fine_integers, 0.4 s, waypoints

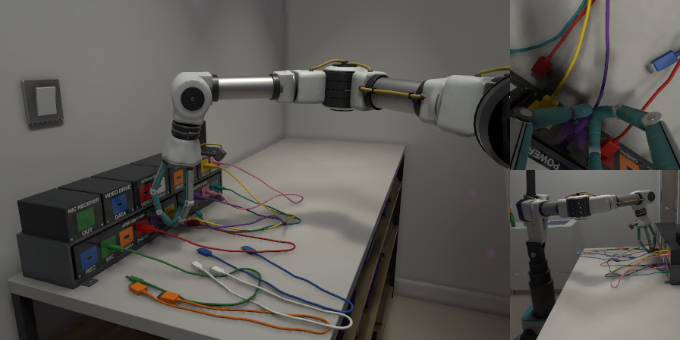R 706 -190 48, 22 -1 -98, -8 100 -3, 0, tips 0 -11 199, 2 1 199, -6 3 199. Base. Camera 199 549 393, 37 -89 -25, -93 -38 -1
70604,-19043,4821,-1204,29178,-243,35,0,-1067,19879,216,136,19898,-577,296,19946,0,0,0

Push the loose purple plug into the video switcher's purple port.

71127,-19106,4819,-1206,29138,-244,2240,0,669,19216,-1985,-1170,18789,1739,-1043,18824,1,30,2
